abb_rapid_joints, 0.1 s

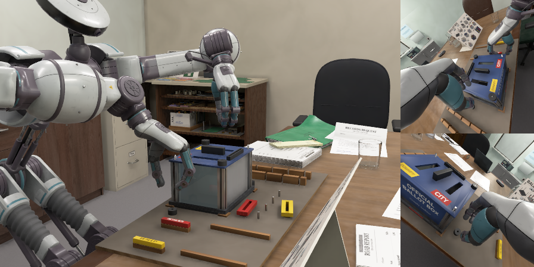R joints 145 63 -112 138 56 -67 75, 605 -173 851, -1 0 -100, 99 16 -1, 34, tips 21 30 153, 33 85 155, 9 85 155. L joints 135 57 -85 125 86 -63 25, 642 100 972, 0 0 -100, -69 72 0, 35, tips 21 -30 154, 33 -85 155, 9 -85 154. Torso joints 275. Base. Camera 1177 -1154 1223, -43 88 -21, 90 44 -1
T_ROB_R: MoveAbsJ [144.6,62.6,-111.7,138.2,55.8,-67.1,75.2], vmax, fine, tool0;
T_ROB_R: g_MoveTo 34.3;
T_ROB_R: Set_thumb [21.4,30.3,153.2];
T_ROB_R: Set_index [33.4,85.1,154.5];
T_ROB_R: Set_middle [8.8,84.9,154.5];
T_ROB_L: MoveAbsJ [135.0,57.0,-84.7,124.9,86.1,-63.4,25.2], vmax, fine, tool0;
T_ROB_L: g_MoveTo 34.5;
T_ROB_L: Set_thumb [21.1,-30.5,153.6];
T_ROB_L: Set_index [33.5,-85.4,154.6];
T_ROB_L: Set_middle [9.1,-85.4,154.5];
Set_torso [275.2];
Set_base [0.0,0.0,0.0];

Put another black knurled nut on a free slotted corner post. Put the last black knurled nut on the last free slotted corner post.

T_ROB_R: MoveAbsJ [141.0,62.1,-113.6,137.9,50.3,-65.6,77.3], vmax, fine, tool0;
T_ROB_R: Set_thumb [21.5,30.3,153.2];
T_ROB_R: Set_index [33.4,85.2,154.5];
T_ROB_R: Set_middle [8.8,84.3,154.6];
T_ROB_L: MoveAbsJ [134.8,56.6,-86.2,125.1,79.0,-65.1,36.1], vmax, fine, tool0;
T_ROB_L: g_MoveTo 34.4;
T_ROB_L: Set_thumb [21.0,-30.5,153.7];
T_ROB_L: Set_index [33.4,-85.5,154.6];
T_ROB_L: Set_middle [9.1,-85.4,154.4];
Set_base [0.1,0.1,0.0];
